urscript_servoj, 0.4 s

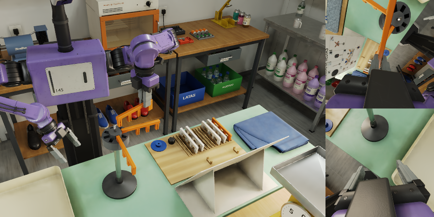R joints 125 46 45 140 50 41 -136, 391 -61 130, 35 44 -83, 78 -63 -1, 94. L joints 133 40 72 80 -10 -135 24, 515 232 411, -1 1 -100, -91 -41 0, 11. Torso joints 824. Base. Camera 1311 -13 1006, -74 29 -60, 34 94 3
servoj([2.1789, 0.8037, 0.7871, 2.4463, 0.8777, 0.7133, -2.3711]) # right
rq_move(0) # right
servoj([2.3166, 0.6950, 1.2494, 1.3959, -0.1752, -2.3536, 0.4134]) # left
rq_move(225) # left
set_torso([0.824])
set_base([0.000, 0.000, 0.0000])

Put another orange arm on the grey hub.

servoj([2.1772, 0.8039, 0.7868, 2.4463, 0.8753, 0.7124, -2.3698]) # right
servoj([2.1911, 0.4026, 1.3826, 1.2630, -0.2214, -2.2675, 0.2574]) # left
rq_move(255) # left
set_base([0.000, 0.000, 0.0001])
